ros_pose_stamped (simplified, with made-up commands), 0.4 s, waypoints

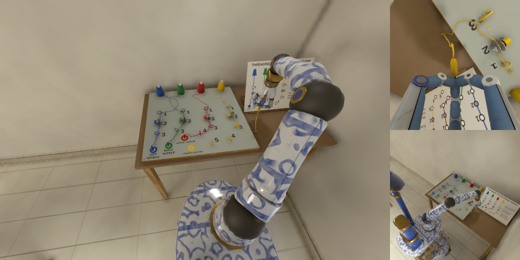R 564 -286 901, 11 -8 -99, 91 41 7, 0, tips 0 -7 133, 7 4 133, -6 4 132. Base. Head -6 51. Camera 15 142 1427, 62 -7 -78, -11 -99 0
pose: {position: {x: 0.5641, y: -0.2855, z: 0.9007}, orientation: {x: 0.542, y: 0.838, z: -0.002, w: 0.068}}
gripper: {position: 0.0000}
thumb: {thumb_x: 0.0000, thumb_y: -0.0066, thumb_z: 0.1331}
index: {index_x: 0.0073, index_y: 0.0043, index_z: 0.1331}
middle: {middle_x: -0.0065, middle_y: 0.0041, middle_z: 0.1323}
base: {forward: 0.0000, left: 0.0000, turn_left: 0.000}
head: {pan: -0.113, tilt: 0.897}

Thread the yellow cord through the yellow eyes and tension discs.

pose: {position: {x: 0.5559, y: -0.2355, z: 0.9387}, orientation: {x: 0.571, y: 0.816, z: -0.006, w: 0.092}}
thumb: {thumb_x: 0.0000, thumb_y: -0.0041, thumb_z: 0.1308}
index: {index_x: 0.0033, index_y: 0.0017, index_z: 0.1301}
middle: {middle_x: -0.0030, middle_y: 0.0014, middle_z: 0.1298}
base: {forward: 0.0000, left: -0.0001, turn_left: 0.000}
head: {pan: -0.111, tilt: 0.897}
